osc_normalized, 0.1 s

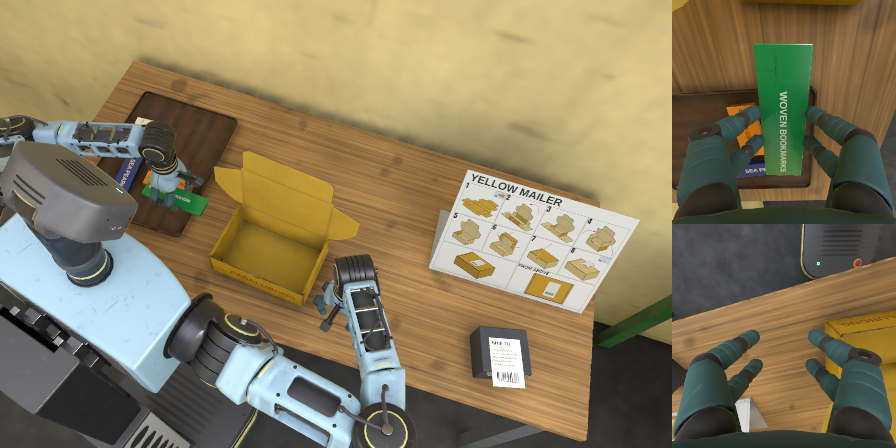R 317 -335 970, 0 0 -100, 0 100 0, 50, tips 19 -33 131, 19 33 131, -19 33 131, -19 -33 131. L 369 174 918, 1 1 -100, -98 -18 -1, 44, tips 19 29 130, 19 -31 131, -19 -30 131, -19 30 131. Base. Camera -77 -424 2085, 45 17 -88, 51 -85 10

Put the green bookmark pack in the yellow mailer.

[0.000, 0.000, 0.000, 0.000, 0.000, 0.000, 0.12, 0.000, 0.000, 0.000, 0.000, 0.000, 0.000, 0.000, 0.000, 0.000, 0.000, 0.000, 0.000, -0.007, -0.172, 0.003, 0.000, 0.000, 0.000, 0.48, 0.000, 0.000, 0.000, 0.000, 0.000, 0.000, 0.000, 0.000, 0.000, 0.000, 0.000, 0.000, 0.000, 0.000, 0.000]
